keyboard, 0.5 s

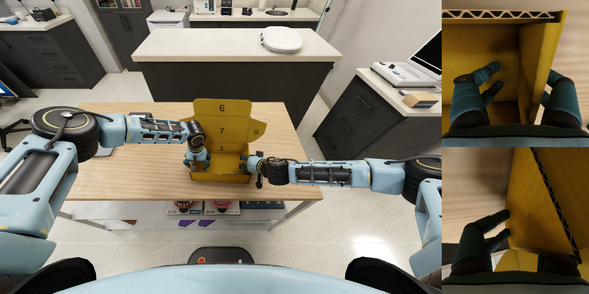R 118 574 370, -27 71 65, -96 -21 -17, 14, tips 19 -15 128, 19 15 128, -19 10 128, -19 -15 129. L -107 601 367, -7 100 5, -100 -7 6, 46, tips 19 30 131, 19 -32 131, -19 -30 131, -19 30 131. Base. Head 0 52. Camera 621, 0 79 61, 100 0 0

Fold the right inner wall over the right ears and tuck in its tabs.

R> f13 x14 thumb 0 3 -2 index 0 -1 0 ring 0 2 -2 L> z3 index 0 3 0
